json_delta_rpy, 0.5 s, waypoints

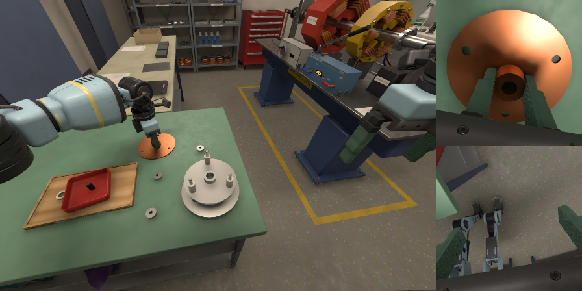R 376 -300 232, -1 0 -100, 0 -100 0, 110. L 648 222 19, 0 -1 -100, -87 -50 0, 31. Base. Camera 189 -3 449, 71 -2 -70, -3 -100 0

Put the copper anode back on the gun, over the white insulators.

{"right": {"position": {"x": 0.1, "y": 0.0, "z": -0.1}, "rotation": {"roll": 0.0, "pitch": -0.3, "yaw": 0.0}}, "left": {"position": {"x": -13.0, "y": -13.5, "z": 57.3}, "rotation": {"roll": 0.1, "pitch": 0.4, "yaw": 0.1}, "grip": 0.00}, "base": {"forward": -0.2, "left": -0.2, "turn_left": 0.0}}
